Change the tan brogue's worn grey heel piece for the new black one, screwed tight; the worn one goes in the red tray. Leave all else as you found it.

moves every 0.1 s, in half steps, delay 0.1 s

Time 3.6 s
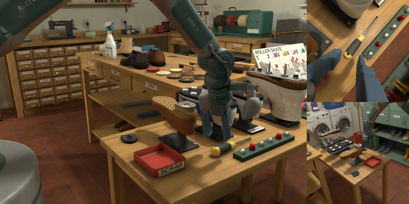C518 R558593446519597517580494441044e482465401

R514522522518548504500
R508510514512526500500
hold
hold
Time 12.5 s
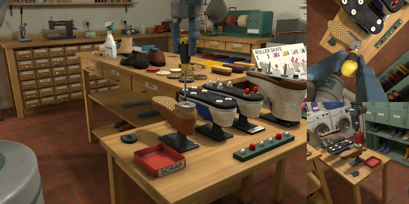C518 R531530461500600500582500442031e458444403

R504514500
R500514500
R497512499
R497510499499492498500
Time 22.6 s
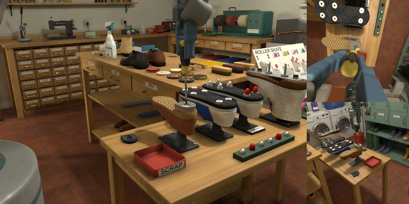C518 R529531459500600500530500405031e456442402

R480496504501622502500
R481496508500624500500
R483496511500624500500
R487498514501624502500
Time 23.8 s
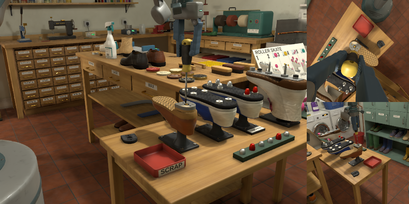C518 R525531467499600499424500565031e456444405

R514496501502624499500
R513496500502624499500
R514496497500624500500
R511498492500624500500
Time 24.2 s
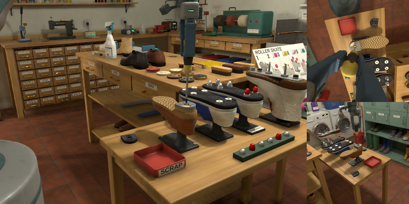C518 R529531467500600500502500600031e458445406

R511498487500624500500
R508496486502624499500
R506496485500616500500
R501496490500574500500
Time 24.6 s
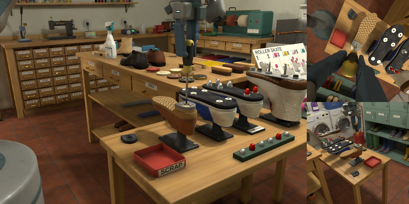C518 R532531465500600500578500563031e459446405

R497496495500530500500
hold
hold
hold
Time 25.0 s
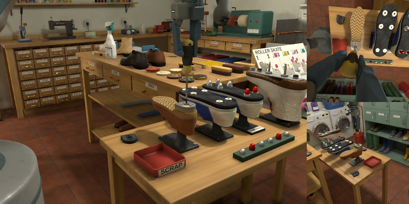C518 R532531464500600501594500534031e459446405

R497506499
R496512500500494500500
R492510507500454500500
R489502513500408500500
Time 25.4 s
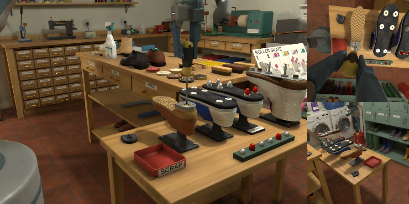C518 R532533464500600500593500538031e460446405

R485502515498380501500
R483502511500374500500
R481502506501374502500
R479502503501374502500
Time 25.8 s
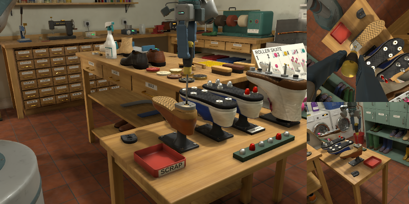C518 R530533467501600499536500593031e459446407

R479502500501374502500
R480502497501374502500
R481502494499376503500
R482502492499376503500
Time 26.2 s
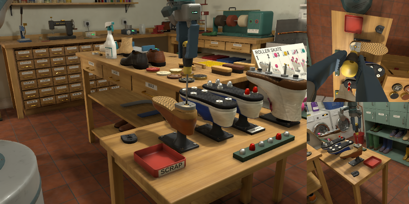C518 R527533467501600500452501588031e457444406

R484502488499374503500
R487502484501374502500
R490502482501374502500
R495502482499376503500
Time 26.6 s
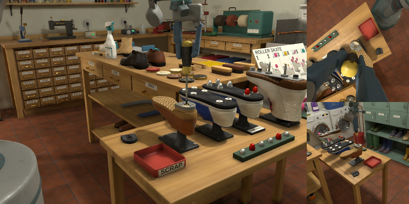C518 R525533464501600500402501519031e455442404

R498502483498376501500
R500502484498374501500
R504502486498374501500
R508502486498374501500
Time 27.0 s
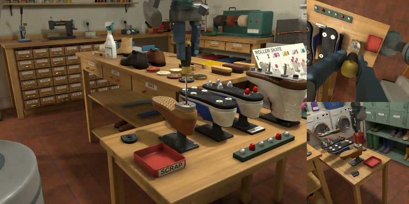C518 R525532461501600500422501437031e454441402

R510502490498374501500
R511502492500374500500
R510502497499374498500
R509500500499382498500
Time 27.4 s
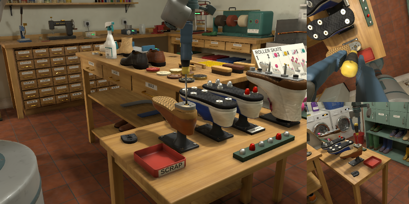C518 R528532459500600500498500400031e456442402

R504494500499424498500
R497488499500476500500
R490486499500542500500
R484490500500592500500
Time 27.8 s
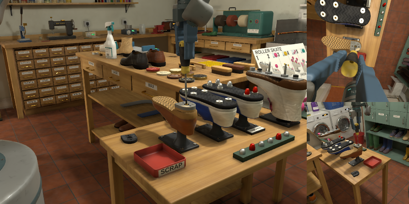C518 R529532459500600500537500407031e456442402

R480496502501618502500
R480496504501622502500
R483496507501624502500
R485496510501624502500
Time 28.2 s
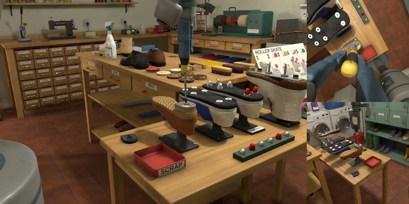C518 R526531460500600500459500409031e455441401

R489498513501624502500
R493498515500624500500
R495498516500624500500
R497496515502624499500
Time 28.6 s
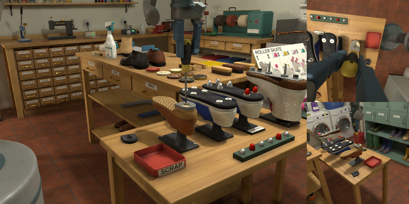C518 R525531463500600499404499473031e454441403

R500496513502624499500
R505496513502624499500
R509496513503624501500
R510496510503624501500
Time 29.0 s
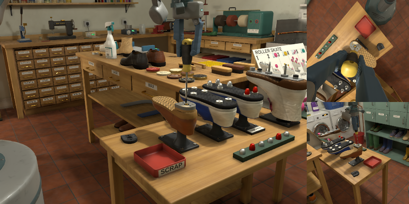C518 R526531466500600500418500557031e455443404

R512498505500624500500
R513496502500624500500
R515496499500624500500
R513496495502624499500
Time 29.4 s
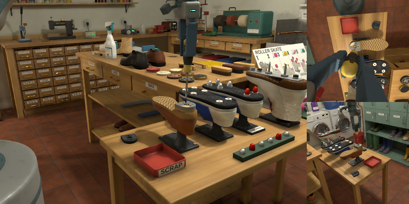C518 R529531467500600500491500600031e458445406

R511498492500624500500
R509496488500624500500
R507496485500624500500
R506496485500616500500
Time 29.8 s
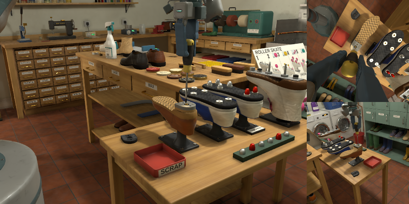C518 R531531466500600500570500571031e459446406

R501496490500574500500
R498498496499530498500
hold
R496496500500500500500
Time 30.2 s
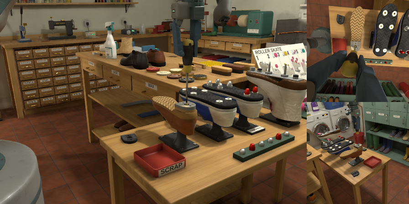C518 R532531464500600500594499534031e459446405

hold
hold
R496506497
R495512498500494500500
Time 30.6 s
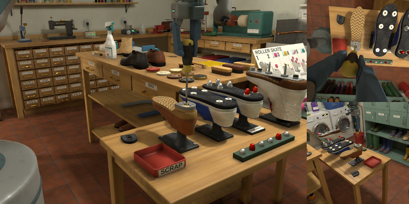C518 R532531464500600500594500534031e459446405

R491510505500454500500
R489504513500408500500
R485504515498380501500
R484504513498374501500
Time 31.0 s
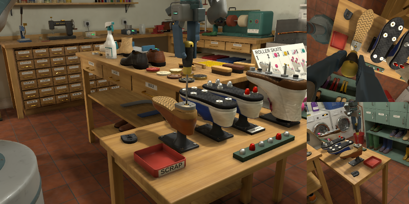C518 R531532465501600500572500569031e459446406

R481504508501374502500
R480502504501374502500
R478502501501374502500
R478504498499376503500
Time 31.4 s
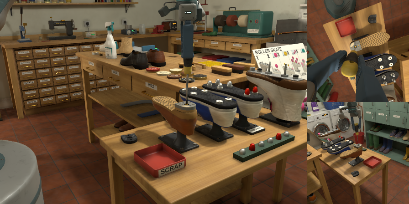C518 R529532467501600500493500600031e458445406

R479502495499376503500
R481502490499374503500
R483502486499374503500
R487502484499374503500
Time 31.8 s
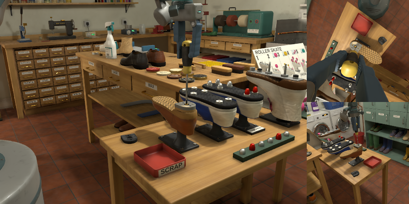C518 R525532466501600500419501559031e455443405

R490502485499376503500
R493502483497376504500
R496502484499374503500
R499502482498374501500
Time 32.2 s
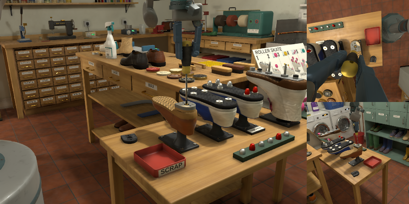C518 R525532463501600500403501477031e454441403

R503502485498374501500
R506502485498374501500
R509502491498374501500
R510502492498376501500
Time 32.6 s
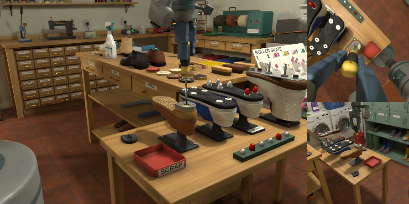C518 R526532460500600500456500410031e454441402

R509502495498376501500
R508502498500382500500
R504494498500422500500
R497488499500476500500
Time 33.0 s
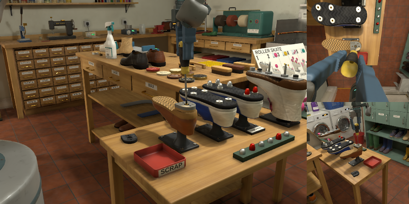C518 R529532459500600500536500407031e456442402

R488488500500542500500
R484490500500592500500
R481496503501618502500
R482496505501622502500
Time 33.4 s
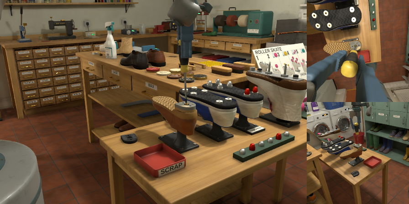C518 R527531459501600500500500400031e455441401

R482498510501622502500
R485496510501624502500
R489498513501624502500
R493496515501624502500
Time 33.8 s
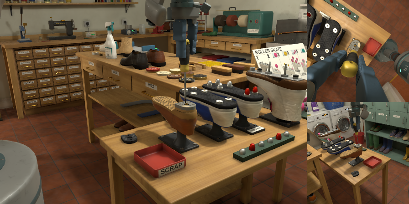C518 R524531461500600500424500435031e454441402

R495498516500624500500
R500496516500624500500
R503496514502624499500
R507496512502624499500
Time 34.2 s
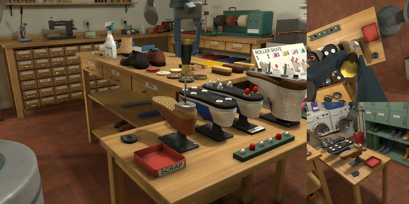C518 R524531465499600499401499516031e455442404

R508496511502624499500
R511498508500624500500
R514498504502624499500
R514496501502624499500
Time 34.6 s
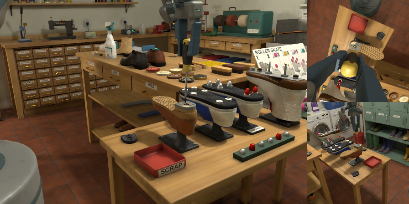C518 R527531467500600500449500586031e456444406

R514496497502624499500
R512496493500624500500
R510498490500624500500
R509496488500624500500
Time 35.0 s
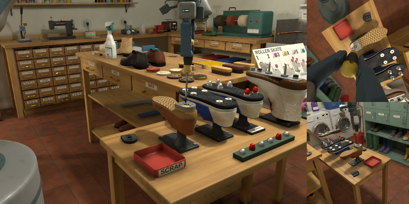C518 R530531467500600500533500594031e458446406

R506496485500624500500
R503496485500616500500
R501496490500576500500
hold
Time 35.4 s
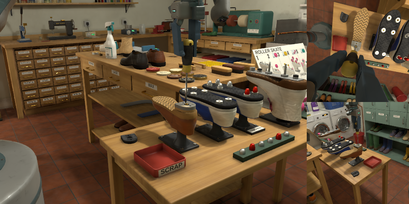C518 R532531464500600500592500539031e459446405

R497498499
R496498500500500500500
hold
hold
R498504496
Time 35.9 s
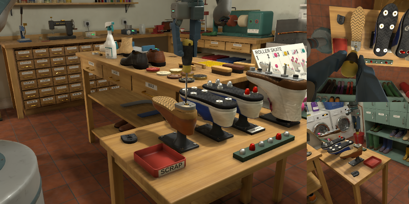C518 R532531464500600500594500534031e459446405

R499510498500492500500
R496510505500452500500
R492508514499408498500
R489508517499382498500
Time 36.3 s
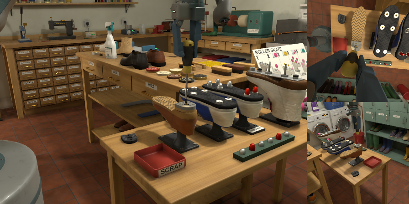C518 R532532464499600500589500545031e460446405

R485508515500376500500
R483508511503374501500
R481508508503374501500
R480508504503374501500
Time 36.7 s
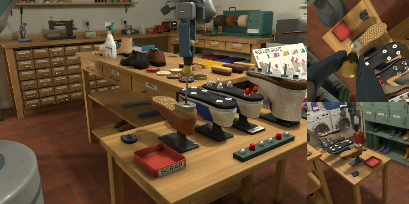C518 R530532467500600499526501596031e459446407

R480508502503374501500
R480508497504374503500
R481508494502374504500
R482508492502374504500
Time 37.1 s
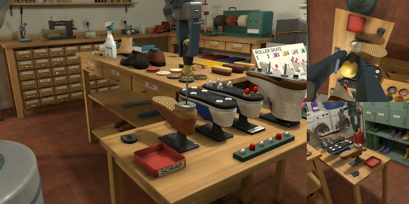C518 R527532467501600499443502582031e457445406

R484508488502374504500
R487508484502374504500
R490508482500374504500
R495508482499376503500
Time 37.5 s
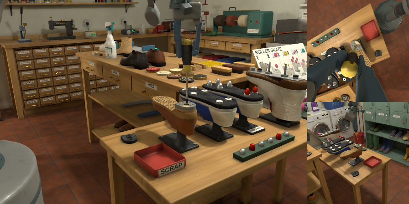C518 R525532465502600500400502509031e454442404

R499508482497376504500
R502508483499374503500
R505508484498374501500
R508508486498374501500
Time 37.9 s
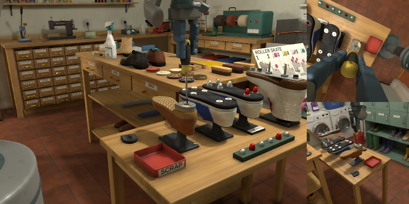C518 R525531462500600500429501429031e454441402

R510508490497374499500
R512508493497374499500
R509506495499382498500
R505500497499424498500
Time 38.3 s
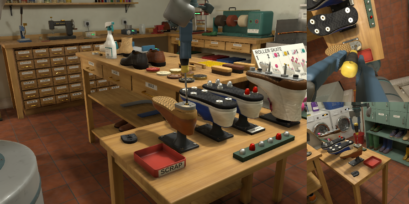C518 R528531460500600500509500400031e456442402

R497494499500476500500
R488492500500542500500
R482492501500592500500
R481494503500618500500
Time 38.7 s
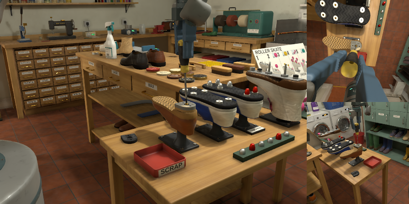C518 R528531460500600500530500405031e456442401

R481496508501622502500
R485498510501624502500
R486496512501624502500
R490496515501624502500
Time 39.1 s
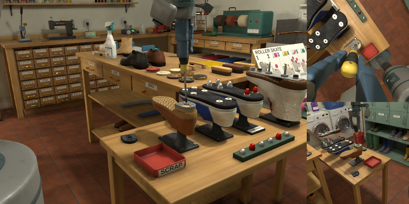C518 R525531461500600500449500414031e454441402

R493496517500624500500
R498498517500624500500
R501498515502624499500
R505498513503624501500
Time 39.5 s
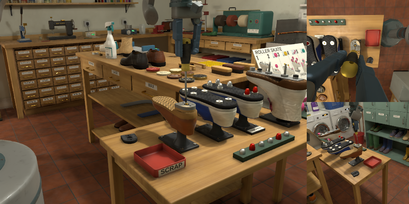C518 R524531464500600499401500484031e454442404

R508496511503624501500
R512496509500624500500
R513496507500624500500
R514496504502624499500
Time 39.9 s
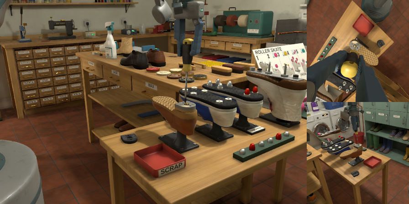C518 R526531467499600500424499565031e456444405

R513496500502624499500
R513498495500624500500
R514498492500624500500
R512498489500624500500
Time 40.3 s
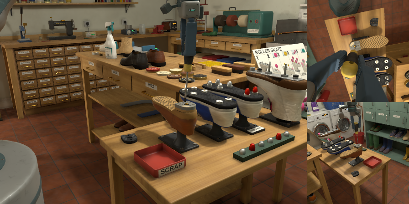C518 R529531467499600500502500600031e458446406

R508496486500622500500
R505496484500624500500
R502496483500616500500
R499496489499576498500
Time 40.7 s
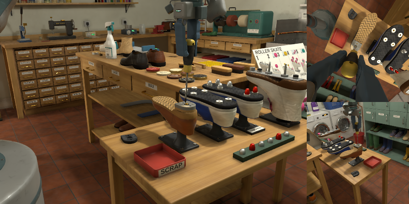C518 R532531465500600500577500563031e460446405

R497496495
hold
R496498500500500500500
hold
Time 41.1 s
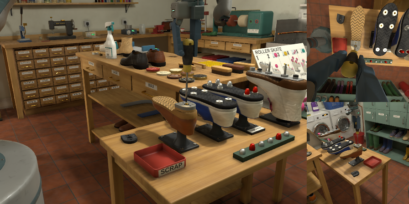C518 R532531463501600500594499534031e459445405

R497496499501502502500
hold
hold
hold
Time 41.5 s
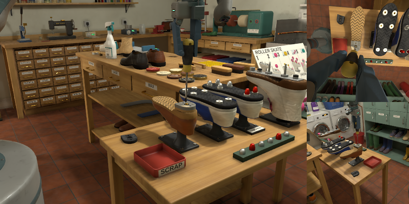C518 R532531463500600500594500533031e460446405

R495504496
R497512495499492498500
R496510502499452498500
R495508512499406498500
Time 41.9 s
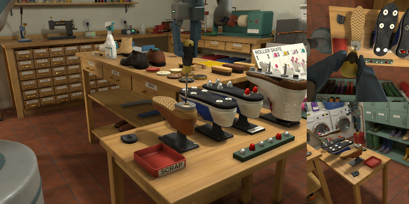C518 R532531463500600501594500535031e459445404

R491508516497380499500
R488508516497374499500
R483508511500374500500
R481508508500376500500
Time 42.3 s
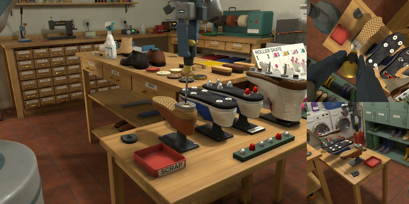C518 R531531466500600500546500589031e460447406

R481508506502376499500
R480508504500374500500
R479508500501374502500
R479508495501374502500
